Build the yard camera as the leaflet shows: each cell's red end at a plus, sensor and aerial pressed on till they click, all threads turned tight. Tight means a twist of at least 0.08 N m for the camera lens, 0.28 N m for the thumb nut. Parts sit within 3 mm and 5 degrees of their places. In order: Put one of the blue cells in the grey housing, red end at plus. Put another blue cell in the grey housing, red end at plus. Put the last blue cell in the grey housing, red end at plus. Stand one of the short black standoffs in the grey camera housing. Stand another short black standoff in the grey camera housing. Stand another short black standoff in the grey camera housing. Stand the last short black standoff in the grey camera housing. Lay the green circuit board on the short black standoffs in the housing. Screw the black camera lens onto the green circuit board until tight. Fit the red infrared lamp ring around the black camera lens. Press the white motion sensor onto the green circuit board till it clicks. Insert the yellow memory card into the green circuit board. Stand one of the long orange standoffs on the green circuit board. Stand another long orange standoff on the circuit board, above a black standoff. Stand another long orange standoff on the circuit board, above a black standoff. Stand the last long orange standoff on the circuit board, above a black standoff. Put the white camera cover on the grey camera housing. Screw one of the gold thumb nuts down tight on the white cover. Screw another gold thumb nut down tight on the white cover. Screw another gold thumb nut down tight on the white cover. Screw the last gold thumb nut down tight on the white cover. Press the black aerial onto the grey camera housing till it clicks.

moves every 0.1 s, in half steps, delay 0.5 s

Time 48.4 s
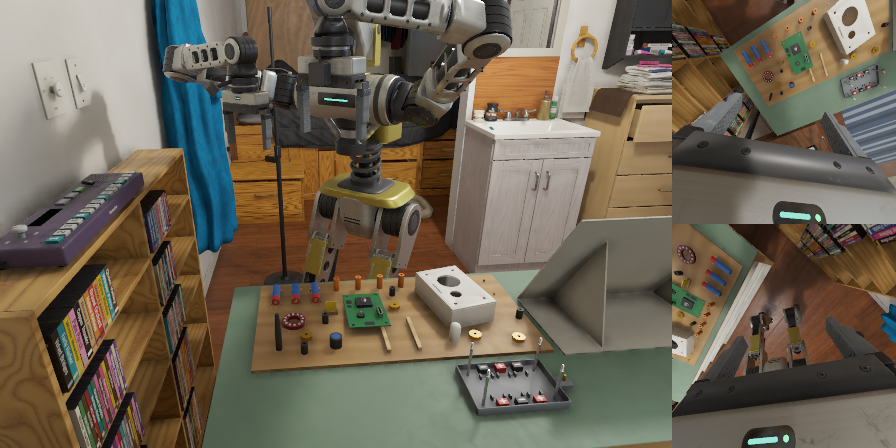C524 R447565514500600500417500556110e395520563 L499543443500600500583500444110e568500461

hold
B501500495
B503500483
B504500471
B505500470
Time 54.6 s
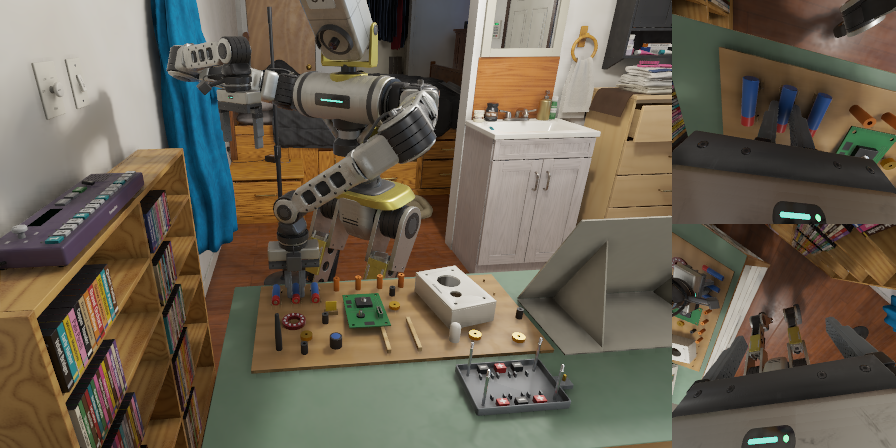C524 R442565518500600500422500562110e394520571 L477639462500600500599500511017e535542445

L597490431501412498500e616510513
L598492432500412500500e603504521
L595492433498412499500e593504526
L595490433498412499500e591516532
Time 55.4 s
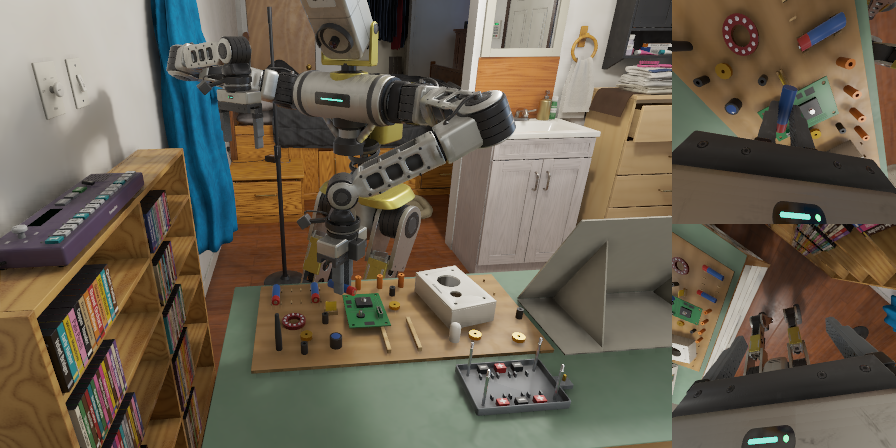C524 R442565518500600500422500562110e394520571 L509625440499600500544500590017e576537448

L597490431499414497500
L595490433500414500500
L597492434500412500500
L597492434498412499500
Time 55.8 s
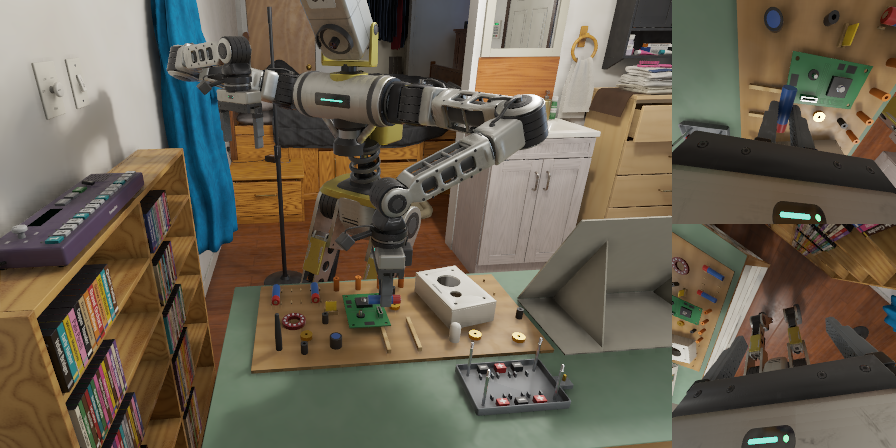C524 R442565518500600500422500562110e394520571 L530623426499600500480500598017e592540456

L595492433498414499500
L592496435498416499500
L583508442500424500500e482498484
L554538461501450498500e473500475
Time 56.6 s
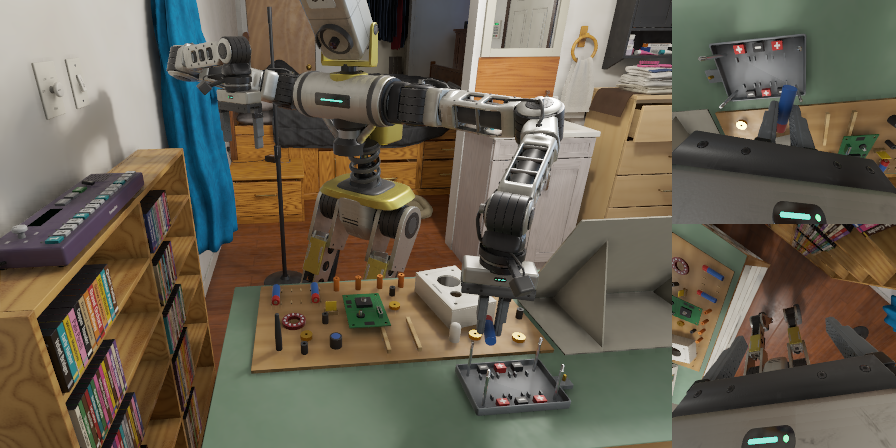C524 R442565518500600500422500562110e394520571 L571620398499600500400499506017e598542460

Le498504499
hold
hold
hold
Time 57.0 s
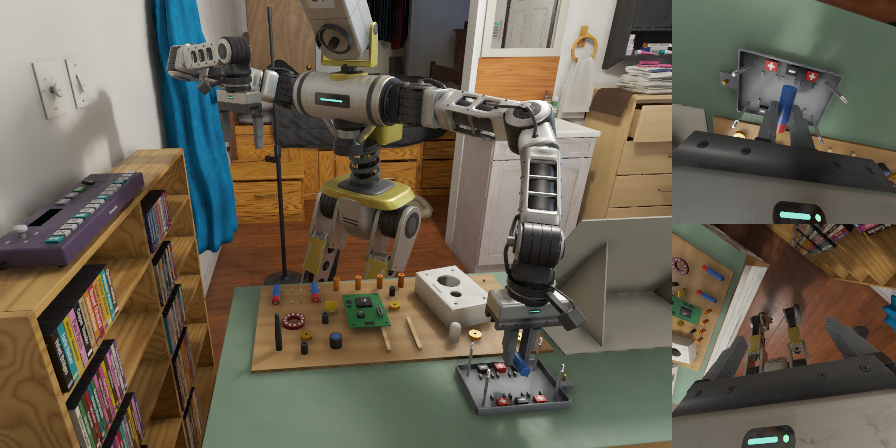C524 R442565518500600500422500562110e394520571 L577630394500600501401501489017e593544456

hold
hold
L498514499
L498528496
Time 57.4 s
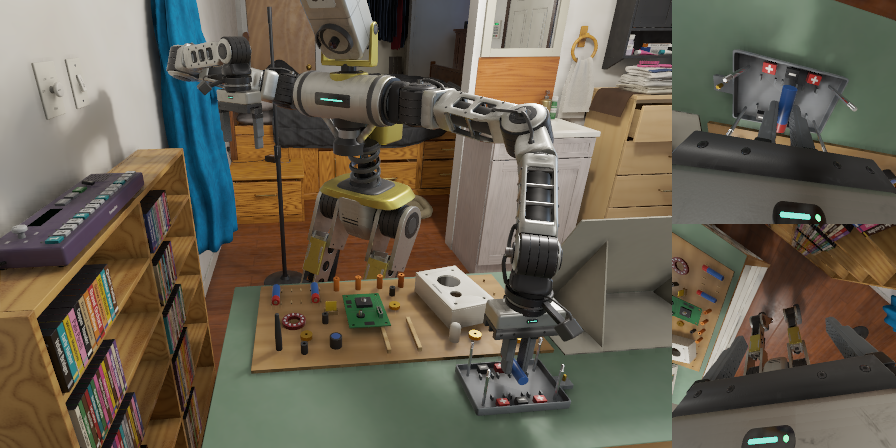C524 R442565518500600500422500562110e394520571 L577634394500600500401500489017e592545456

L499530497500502500500
L498524499
L500520500
L500518500
L500510500
L500504500
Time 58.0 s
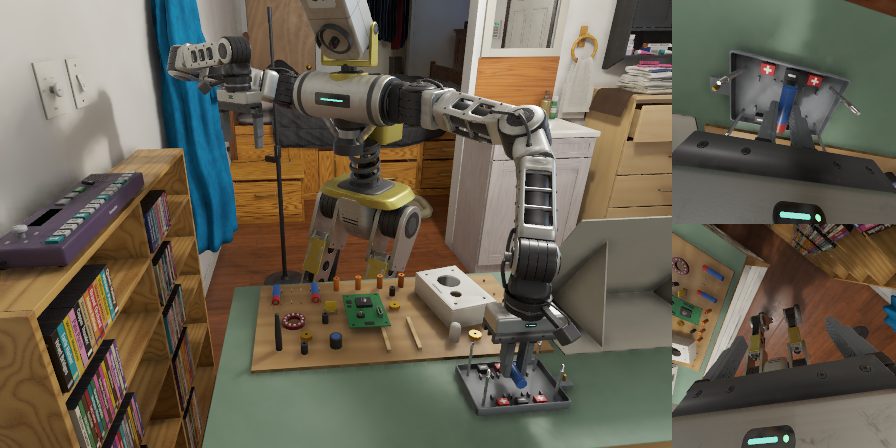C524 R442565518500600500422500562110e394520571 L577637393500600500401500490017e590547454

hold
hold
L500500500500500500510
L500500500500500500504
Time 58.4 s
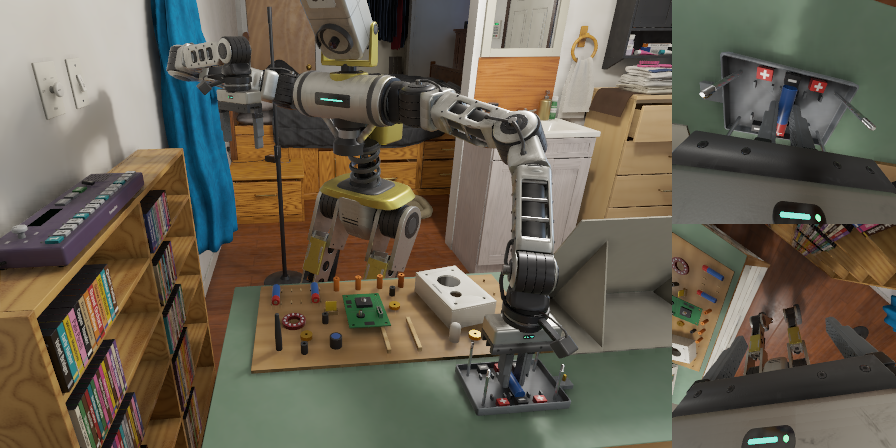C524 R442565518500600500422500562110e394520571 L577642394500600500400500490017e588548453

hold
hold
hold
hold
L500484500
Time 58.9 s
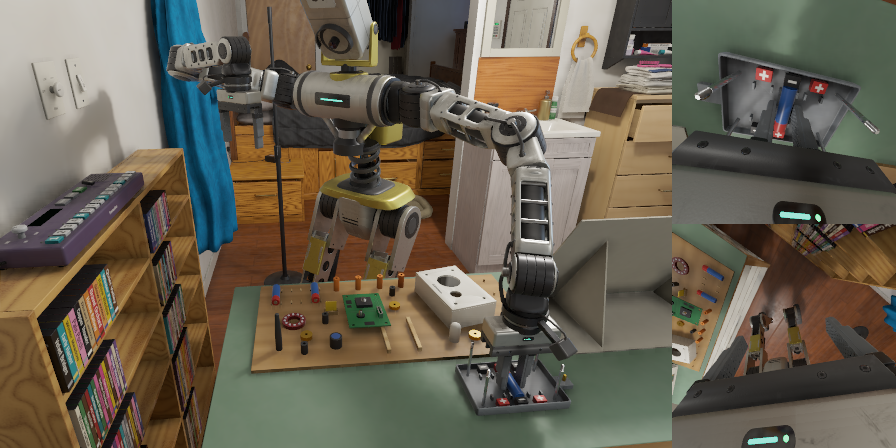C524 R442565518500600500422500562110e394520571 L577642393500600500400500490024e588548453

L500464500
L500436500
L495418504
L475418520
L452436538500500500503
L428466556
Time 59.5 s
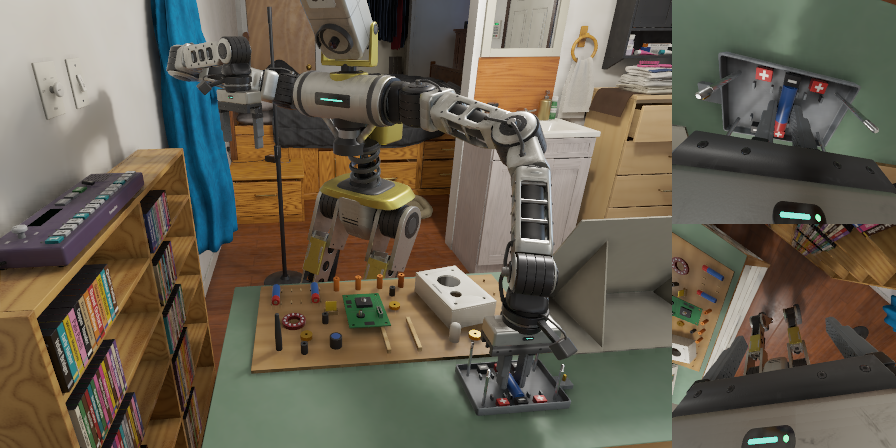C524 R442565518500600500422500562110e394520571 L577640393500600500400500490021e590547454

L414492571
L406506575
L405512577
L405512577e484494485
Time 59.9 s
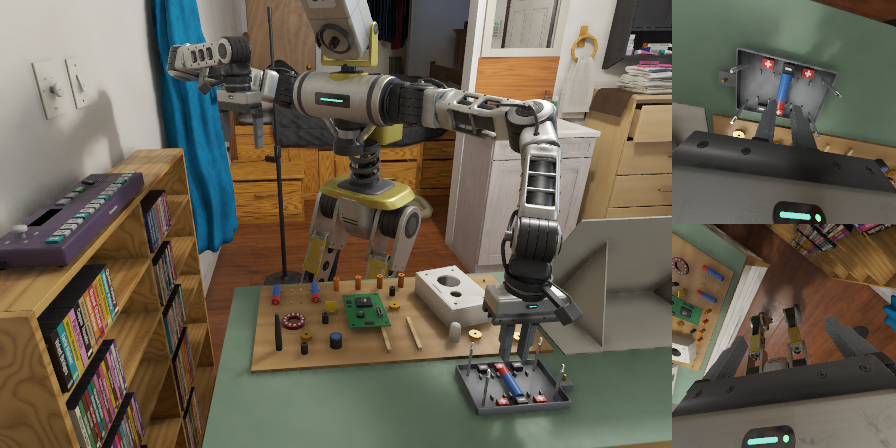C524 R442565518500600500422500562110e394520571 L573623396500600500400500490022e598542460

Re502496501 L405512577502498501503e474490478
L404512576e465492470
L405510574502500501503e456496469
L405512577e446494465
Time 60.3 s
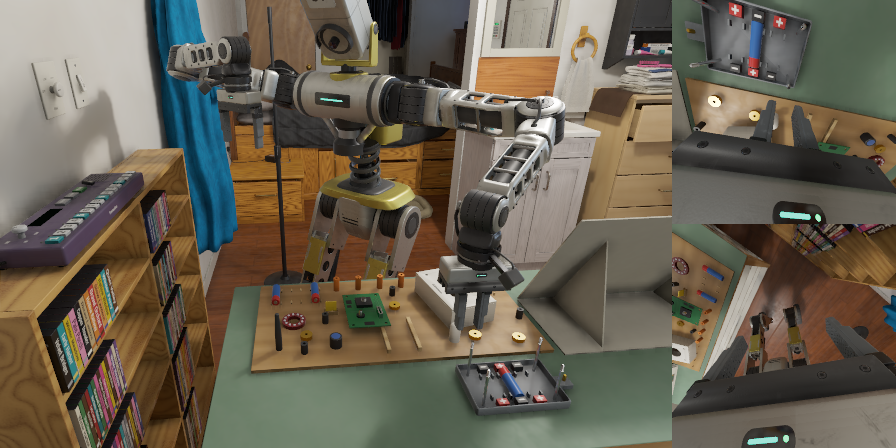C524 R442565518500600500422500562110e394520571 L555622411501600499400500490024e600542461

L407512578500500500500
L406510575
L405510574
L406512575e406502468
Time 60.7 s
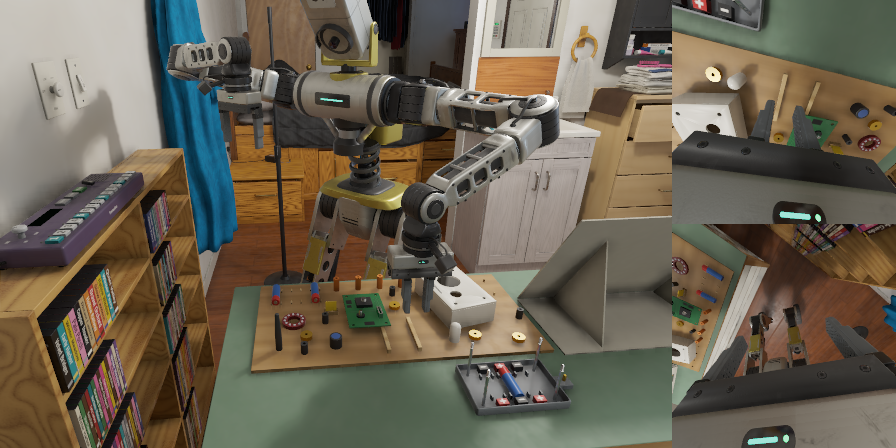C524 R442565518500600500422500562110e394519571 L534624427500600500401500490028e592540456

L406512575502500501503e399504473
L411516571e399508483
L421518563
L446520544
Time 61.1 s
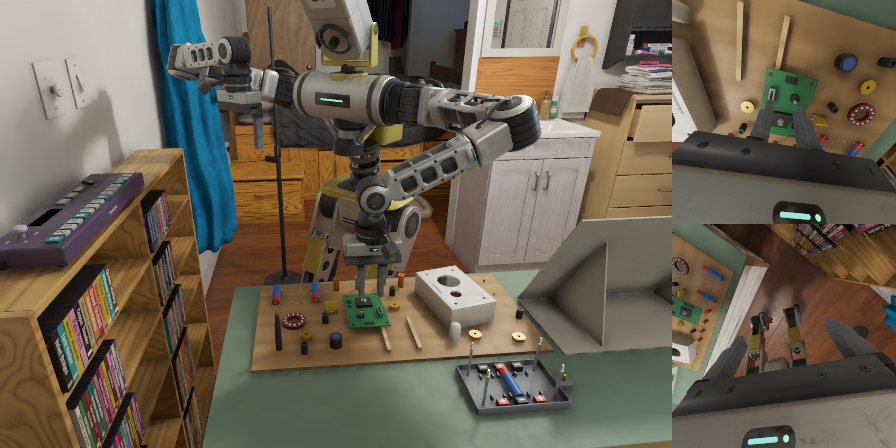C524 R442565518500600500422500562110e394519571 L514626443501600500401501490028e576540447

L470520524
L489514510
L496506502499500502500
hold
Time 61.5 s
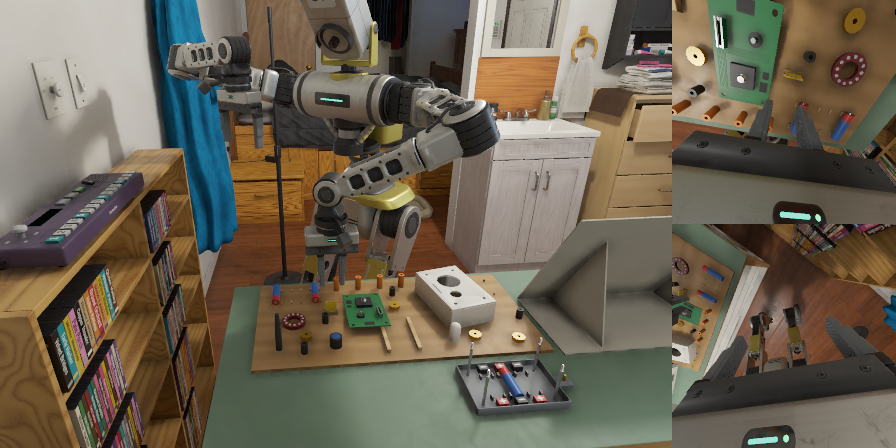C524 R442565518500600500422500562110e394519571 L494630459501600500401501490031e554542443

hold
hold
L501514498
L500528500
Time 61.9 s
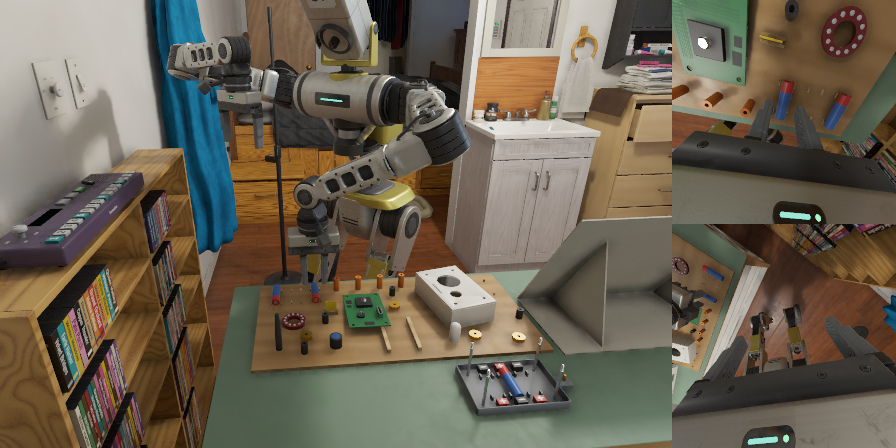C524 R442565518500600500422500562110e394519571 L488633464500600500401500490031e549545443

L500534500
L498528499
L500520500
hold
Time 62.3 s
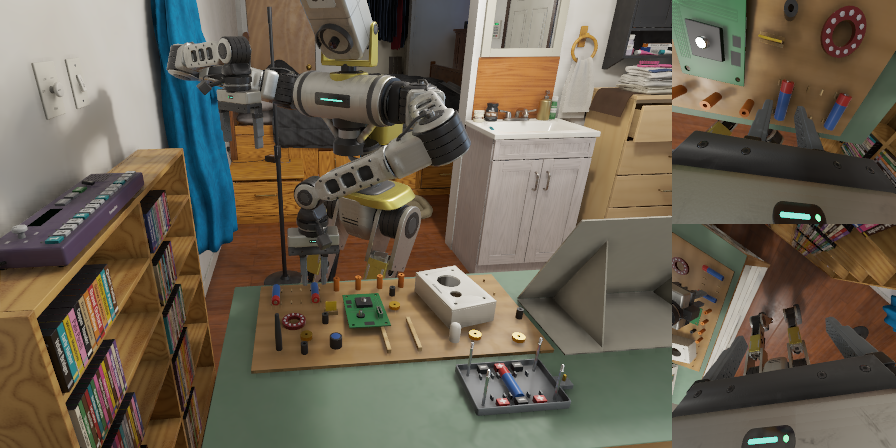C524 R442565518500600500422500562110e394519571 L488634464500600500401500490031e549545443

L500502500
hold
L500500500500498500480
hold
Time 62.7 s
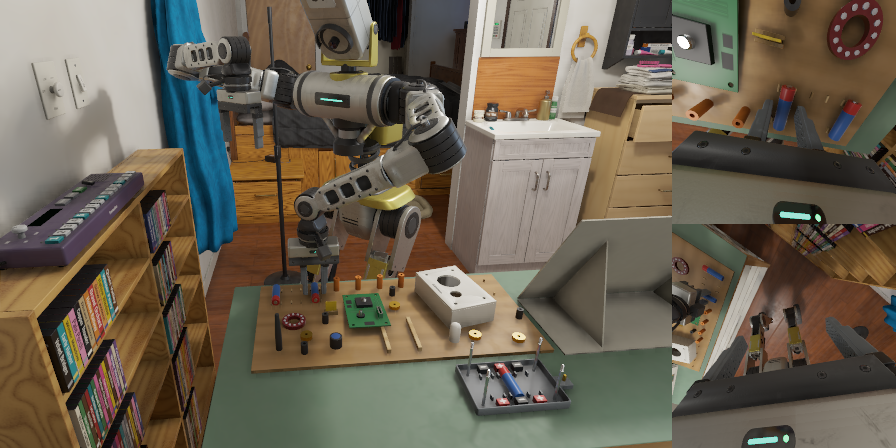C524 R442565518500600500422500562110e394519572 L488640464500600500401500490031e547549444

L500500500500500500500
hold
hold
L500500500500500500493
L500500500500500500504
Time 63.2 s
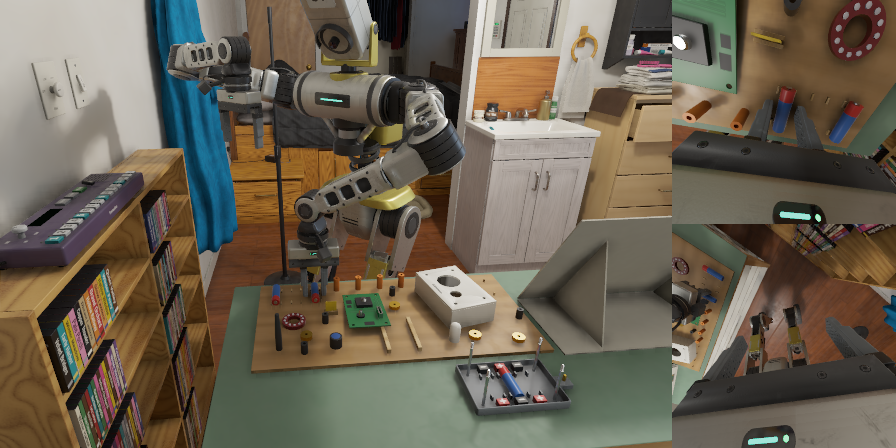C524 R442565518500600500422500562110e394519571 L488641464500600500401500489017e547549444

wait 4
L500482500
L502464497
L522444484
L546434465e568454498
L572448447e595464504
Re500500500 L593472434e611478516
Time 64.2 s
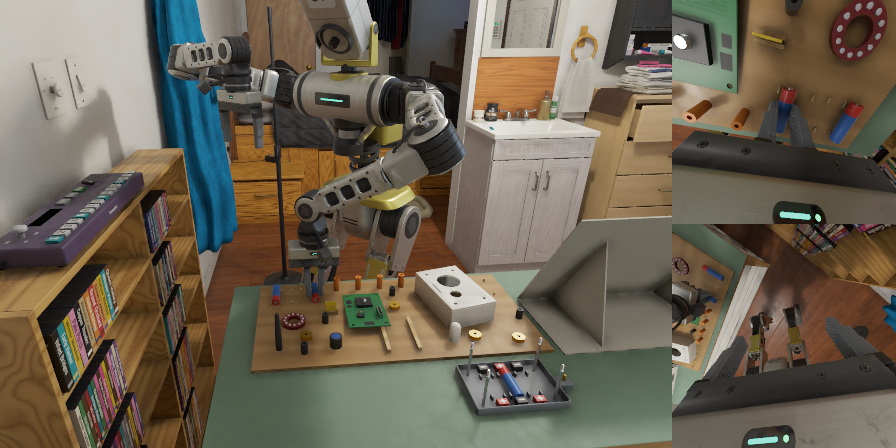C524 R442565518500600500422500562110e394519571 L488639464500600500401500489017e548548444

L604486427e613492528
L604488424e608498536
L605490422e597498541
L604490424
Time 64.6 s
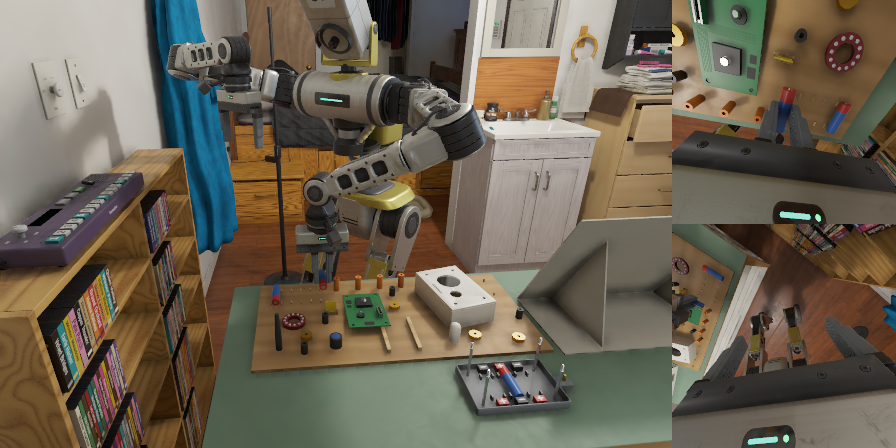C524 R442565518500600500422500562110e394519571 L497627457500600500401500489017e561541444

L605490425
L605490422
L605490422
L604490424
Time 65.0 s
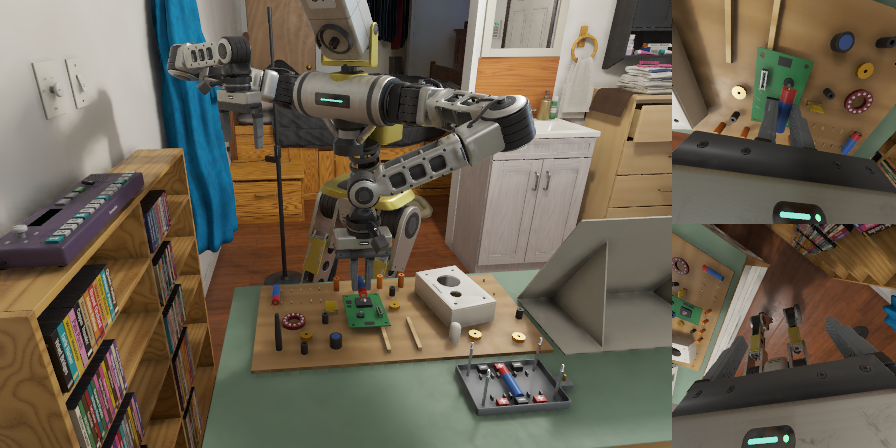C524 R442565518500600500422500562110e394520572 L520624441500600500401500489017e585539451

L605490425
L605490425
L604490424
L602490423
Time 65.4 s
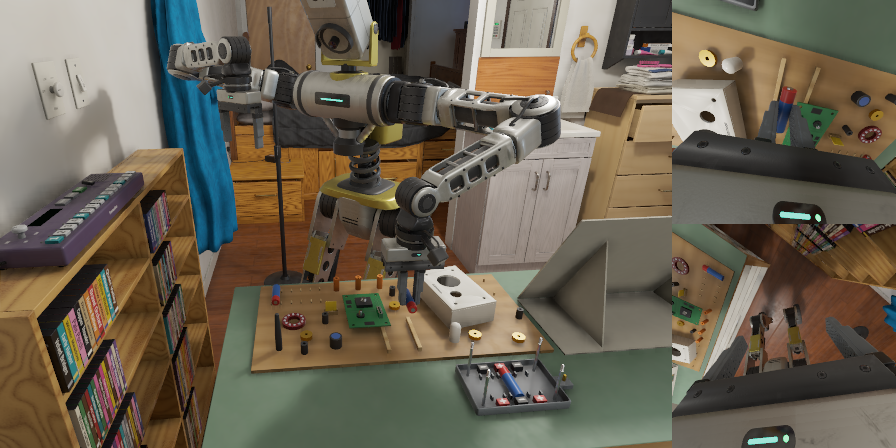C524 R442565518500600500422500562110e394519572 L542622424500600500401500489017e599541461

L600496426
L591508432
L561538454
L528566478
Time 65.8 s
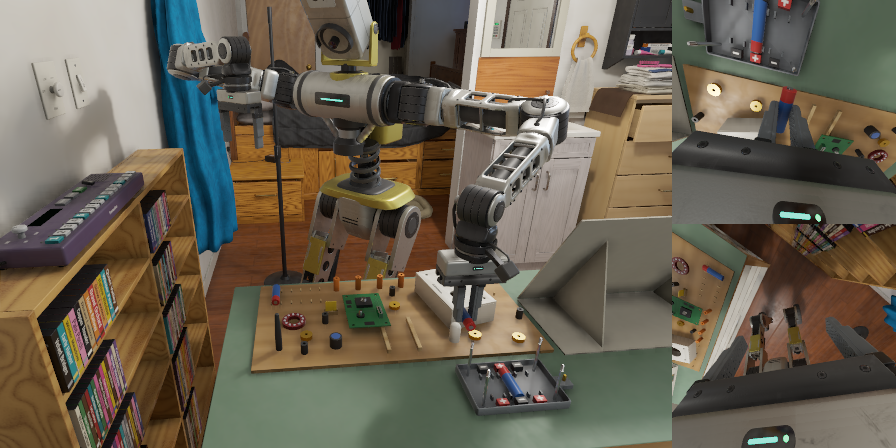C524 R442565518500600500422500562110e394519572 L565620408500600500401500489017e604542465

L509566494
L501548498
L500524500
hold
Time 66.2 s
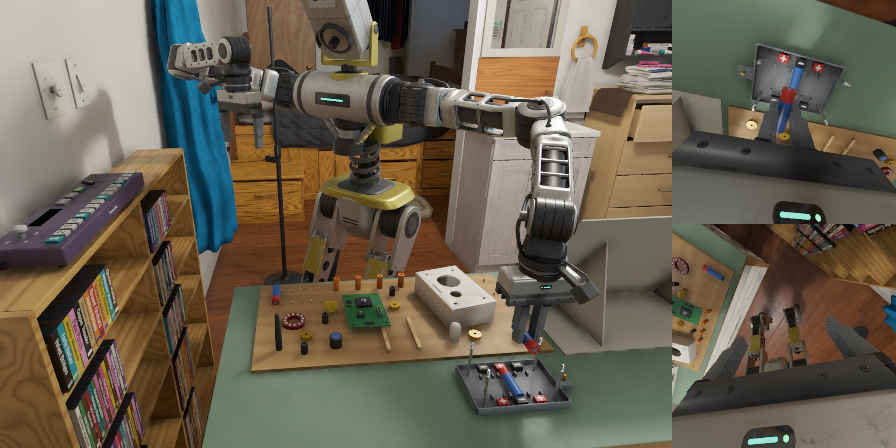C524 R442565518500600500422500562110e394519572 L584623395499600500401499489017e599543461

L500500500
hold
hold
hold
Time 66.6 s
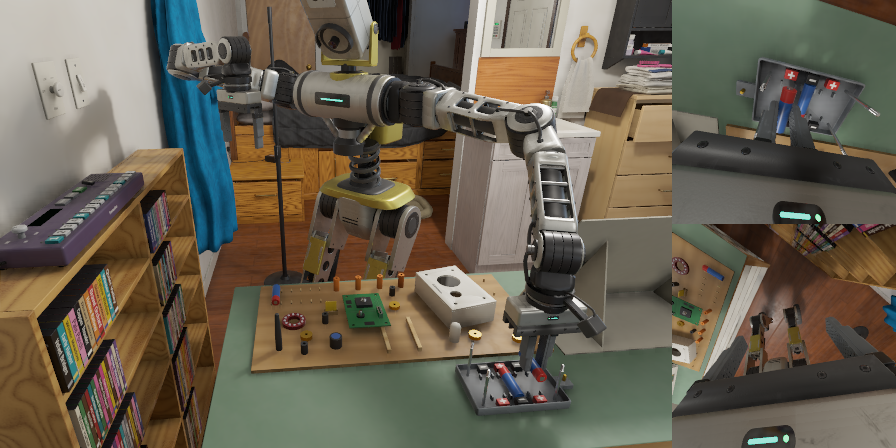C524 R442565518500600500422500562110e394519572 L585633394500600500401500489017e595545458

hold
L498516499503500499500
L498530499504500500500
L498532499
L500524500
L500518500
L500518500
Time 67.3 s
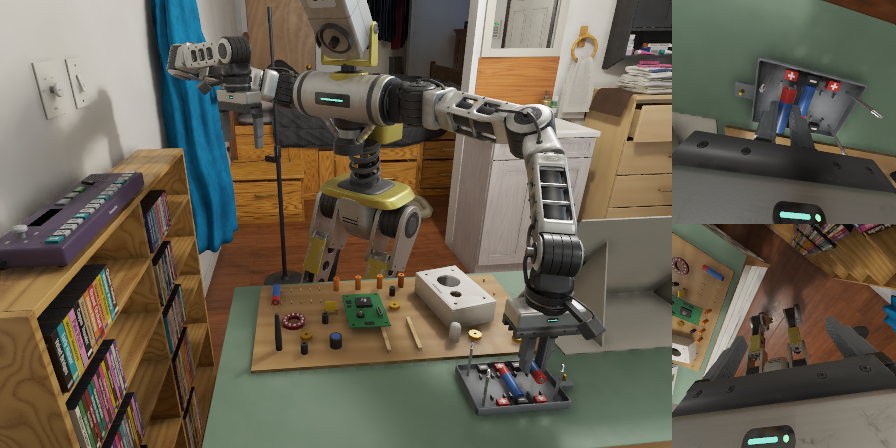C524 R442565518500600500422500562110e394519571 L585635394500600500401500489017e594546457

hold
L500504500
hold
hold
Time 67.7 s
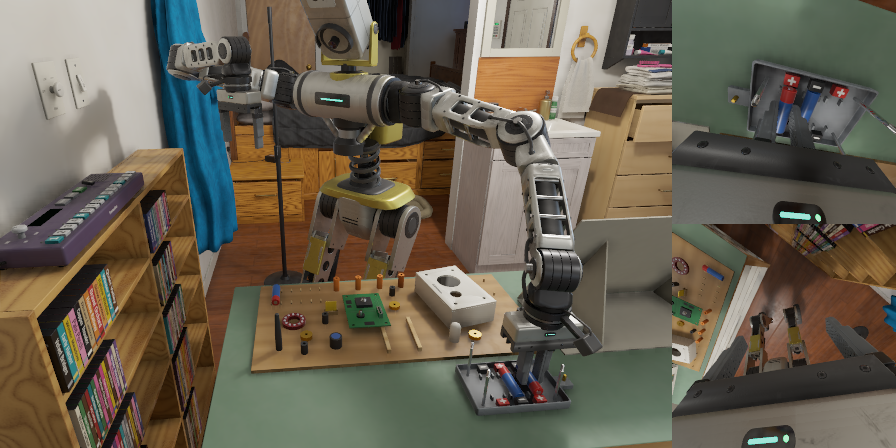C524 R442565518500600500422500562110e394519571 L585640394500600502401500489017e590549455

L502502501500500500510
L502502501500500500504
hold
hold
L500500500
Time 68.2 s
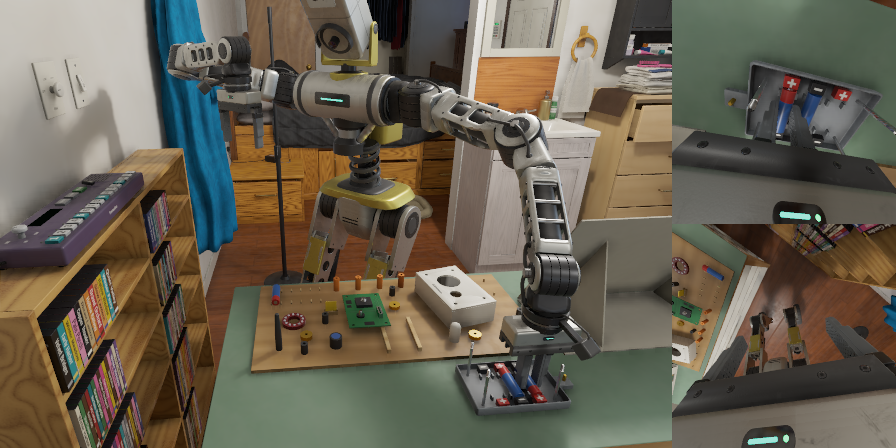C524 R442565518500600500422500562110e394519571 L585642394500600501401500489017e590549455

hold
hold
L500482500
L500460500
